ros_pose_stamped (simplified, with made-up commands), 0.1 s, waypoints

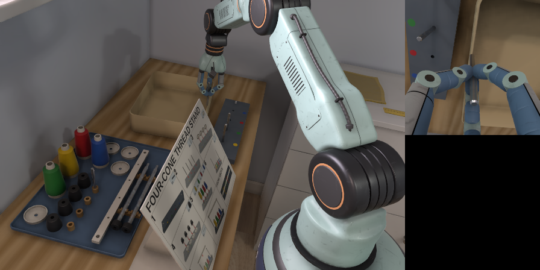R 350 -532 166, 0 0 -100, 96 -29 0, 1, tips 0 -7 145, 7 4 146, -9 5 146. Base. Camera 185 462 751, 13 -78 -61, -96 -24 10
pose: {position: {x: 0.3504, y: -0.5318, z: 0.1662}, orientation: {x: -0.804, y: -0.595, z: -0.003, w: 0.000}}
gripper: {position: 0.0011}
thumb: {thumb_x: 0.0000, thumb_y: -0.0071, thumb_z: 0.1454}
index: {index_x: 0.0068, index_y: 0.0040, index_z: 0.1460}
middle: {middle_x: -0.0094, middle_y: 0.0049, middle_z: 0.1462}
base: {forward: 0.0000, left: 0.0000, turn_left: 0.000}

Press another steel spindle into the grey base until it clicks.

pose: {position: {x: 0.2898, y: -0.5780, z: 0.1462}, orientation: {x: -0.838, y: -0.545, z: 0.002, w: -0.001}}
gripper: {position: 0.0172}
thumb: {thumb_x: -0.0010, thumb_y: 0.0099, thumb_z: 0.1344}
index: {index_x: -0.0190, index_y: -0.0074, index_z: 0.1269}
middle: {middle_x: 0.0171, middle_y: -0.0087, middle_z: 0.1252}
base: {forward: -0.0007, left: -0.0003, turn_left: 0.000}
